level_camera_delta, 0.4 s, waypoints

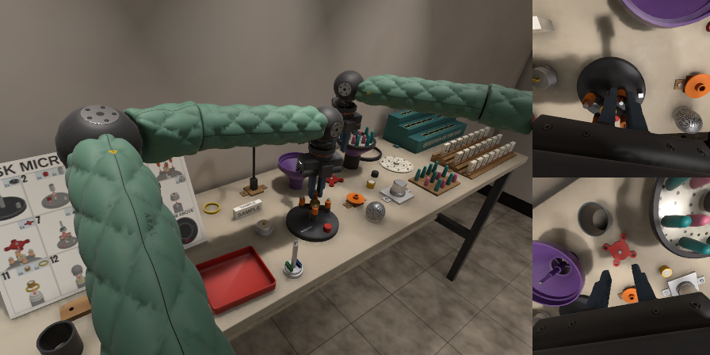R 252 463 919, 0 100 0, 93 0 37, 33. L 157 503 721, 0 100 0, 96 0 29, 14. Camera 587, 2 54 84, 100 -4 0

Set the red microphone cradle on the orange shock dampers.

R500502501500499500500 L500500500500500500515
